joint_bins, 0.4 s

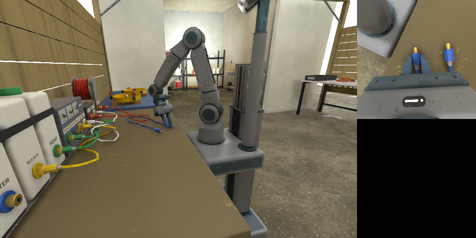R joints 37 9 5 135 14 64 -162, 286 -84 16, -25 44 -86, 86 51 1, 21. Torso joints 410. Base. Camera 410 800 350, -19 -93 -32, -98 21 -3

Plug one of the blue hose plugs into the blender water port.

129 109 126 119 137 152 148 0 128 128 128 128
